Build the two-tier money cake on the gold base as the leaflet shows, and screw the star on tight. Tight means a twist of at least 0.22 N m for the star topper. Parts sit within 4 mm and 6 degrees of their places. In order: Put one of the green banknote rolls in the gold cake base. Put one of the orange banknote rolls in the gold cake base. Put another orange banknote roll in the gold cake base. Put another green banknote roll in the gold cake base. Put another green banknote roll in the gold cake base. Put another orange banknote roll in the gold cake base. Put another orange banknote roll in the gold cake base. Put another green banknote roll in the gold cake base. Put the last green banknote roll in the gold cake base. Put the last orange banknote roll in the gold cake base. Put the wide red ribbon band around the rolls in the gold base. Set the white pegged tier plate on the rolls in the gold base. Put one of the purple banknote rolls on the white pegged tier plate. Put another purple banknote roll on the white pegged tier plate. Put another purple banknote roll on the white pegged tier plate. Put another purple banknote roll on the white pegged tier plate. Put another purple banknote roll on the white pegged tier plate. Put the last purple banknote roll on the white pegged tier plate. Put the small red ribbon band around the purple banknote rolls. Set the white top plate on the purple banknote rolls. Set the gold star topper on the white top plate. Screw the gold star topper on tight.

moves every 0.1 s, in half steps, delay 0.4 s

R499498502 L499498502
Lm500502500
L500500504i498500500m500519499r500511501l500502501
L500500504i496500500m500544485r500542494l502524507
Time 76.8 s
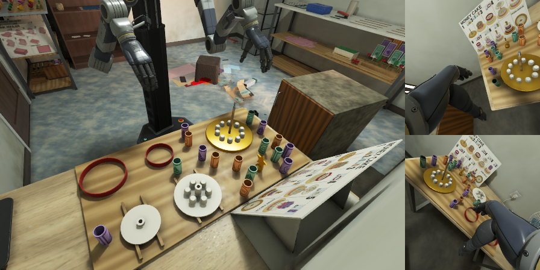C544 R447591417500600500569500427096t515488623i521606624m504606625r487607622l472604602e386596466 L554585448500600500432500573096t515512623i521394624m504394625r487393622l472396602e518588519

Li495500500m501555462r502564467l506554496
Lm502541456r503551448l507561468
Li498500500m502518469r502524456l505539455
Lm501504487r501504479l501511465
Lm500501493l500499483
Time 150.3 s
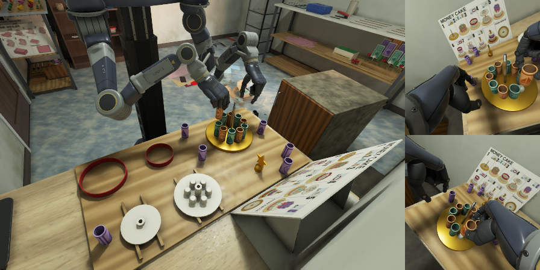C544 R520612410519597518578496438012t515528624i515565625m507545563r490543556l478542551e426599386 L551613429481597482441504580029t515483624i515423625m506456574r491460566l479461559e518625499

R497534501t500509498i501490498
R497524501t500503499i500497499
R497514501t500499500i500501500
Rt500498500i500502500
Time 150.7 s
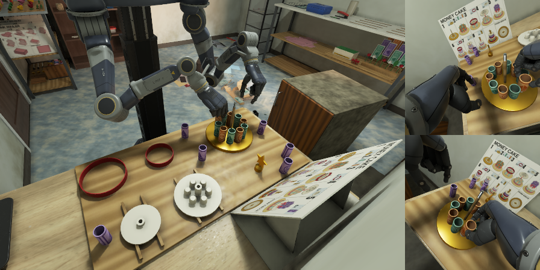C544 R520623410519597518578496438012t515528624i515565625m507545563r490543556l478542551e422604389 L551613429481596482441504580029t515483624i515423625m506456574r491460566l479461559e518625499

Rt500497500i500503500
Rt500496500i500503500
hold
Ri500503500m500499504r500498504l500499503
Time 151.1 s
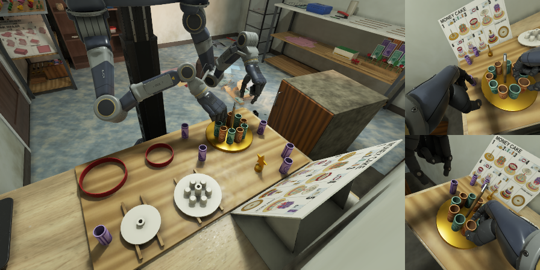C544 R520629410519597518578496437015t515526624i515567625m507545563r490543556l478542551e420607390 L551614429481596482441504580029t515483624i515423625m506456574r491460566l479461559e518625499

R497496501m500498507r500499504
R497488501m500499509r500498507l501498506
R497474501i500501500l500499503
R490460496t500499500m500501504r500500504l500500503
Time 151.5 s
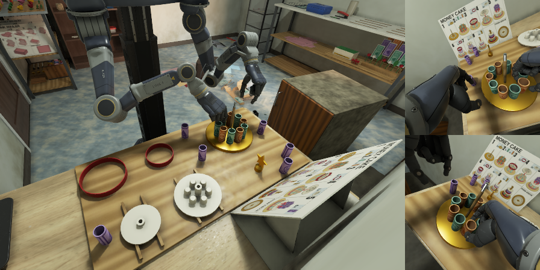C544 R520629410519597518578496437020t515523624i515570625m507545563r490543556l478542551e420607390 L551613429481596482441504580029t515483624i515423625m506456574r491460566l479461559e518625499

R480452490i500501500r500500502l500500502
R459464475500502500500m499500502r500500502e473492483
R437482461501504498500t500499501e443506489
R419498453501504498500r500500502l501500501e419522502
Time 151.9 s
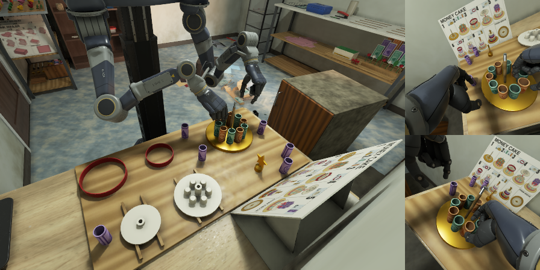C544 R520626410519597518578496437021t515522624i515572625m507543572r490541562l478540556e421606390 L551613429481597482441504580029t515483624i515423625m506456574r491460566l479461559e518625499

R410506448502506501500t500499500i500501500e407528514
R408510446502506501500e405528524
R410512445500506500500l500499501e406526532
R410512445500504500500e409524538
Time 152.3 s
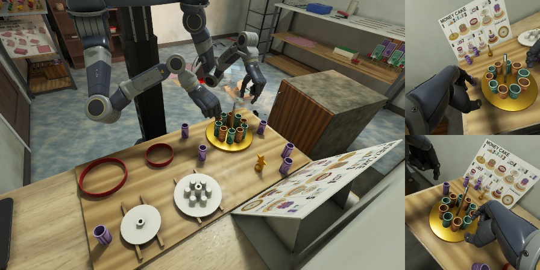C544 R510619403520596517576496436022t515521624i515573625m506543574r490541565l478540558e415605387 L551614429481596482441504580029t515483624i515423625m506456574r491460566l479461559e518625499

R410510445502504501500t501499500e414518541
R410510445502506501500e421514548
R408510444500506500500t500499500i500501500e430512553
R410510445500506500500e437508553
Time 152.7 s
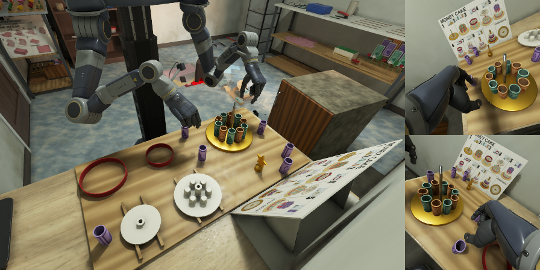C544 R492621392521596517574496432023t515520624i515574625m506543574r490541566l479539559e394611392 L551613429481596482441504580029t515483624i515423625m506456574r491460566l479461559e518625499

R410512445502506501500t500499500e444504550
R408512444502506501500e450500547
R408510444501506498500t500499500i500501500e456496541
R410510445500506500500
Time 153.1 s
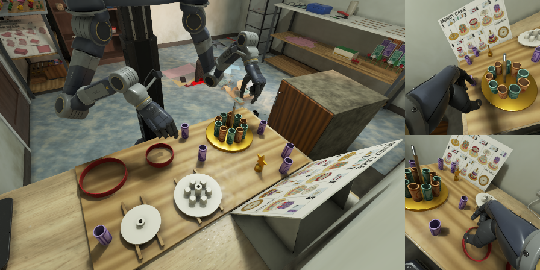C544 R470624378523596517571495429025t515520624i515574625m506543574r490541566l478539560e376615403 L551613429481596482441504580029t515483624i515423625m506456574r491460566l479461559e518625499

R410510445500506500500t500499500
R410510445500504500500
R410510445500506500500t500499500i500501500
R410510445502506501500e471482508
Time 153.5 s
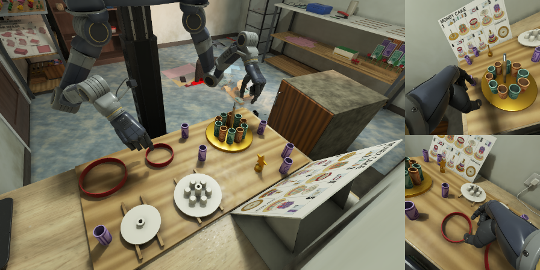C544 R451626366524596517567496426026t515519624i515575625m506543574r490541566l478539560e365616414 L551613429481597482441504580029t515483624i515423625m506456574r491460566l479461559e518625499

R410512445503506499500t500499500e473480502
R410510445501506498500e478482498
R410510448500506500500t500499500e480482495
R414510450500506500500e481480489
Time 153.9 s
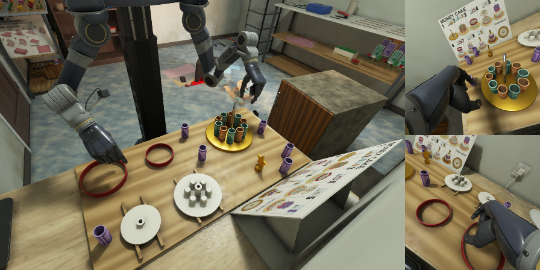C544 R431629353525595516564496423027t515518624i515576625m506543574r490541566l478539560e359614420 L551613428481597482441504580029t515483624i515423625m506456574r491460566l479461559e518625499

R421508452e485482486
R442506465500504500500e489486487
R464504478e494490491
R484500492
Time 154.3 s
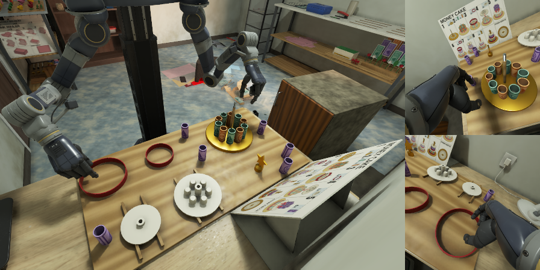C544 R412631341526595516561496421028t515517624i515577625m506543574r490541566l478539560e353610419 L551613428481597482441504580029t515483624i515423625m506456574r491460566l479461559e518625499

R496498500
hold
hold
hold
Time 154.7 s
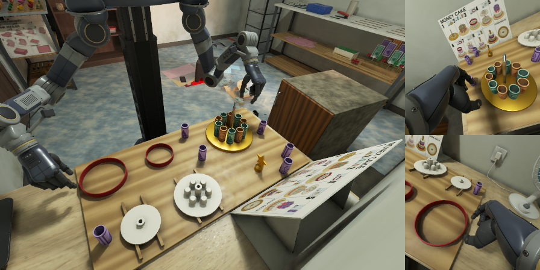C544 R401633333527595516559496419028t515517624i515577625m506543574r490541566l478539560e351607417 L551613428481597482441504580029t515483624i515423625m506456574r491460566l479461559e518625499

hold
hold
R502498504
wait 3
R501500503 L485500498
L465502493
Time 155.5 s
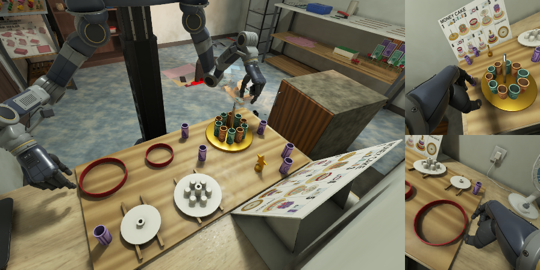C544 R401633333527595516559496419028t515517624i515577625m506543574r490541566l478539560e351607417 L551613428481597482441504580029t515483624i515423625m506456574r491460566l479461559e518625499

L437504485
L415506478
L401508475497500501500
L396508474
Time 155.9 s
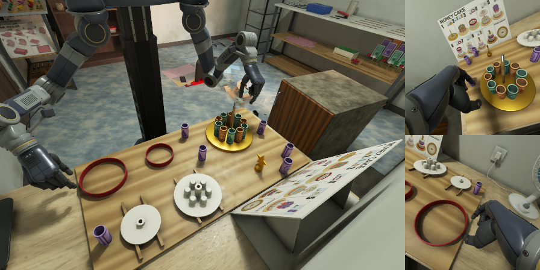C544 R401633334527595516559497419028t515517624i515577625m506543574r490541566l478539560e351607417 L550613428481597482441504580029t515483624i515423625m506456574r491460566l479461559e517625498

L395508473499502502500
L397510470
R502498501 L402512461499500502500
L405512452
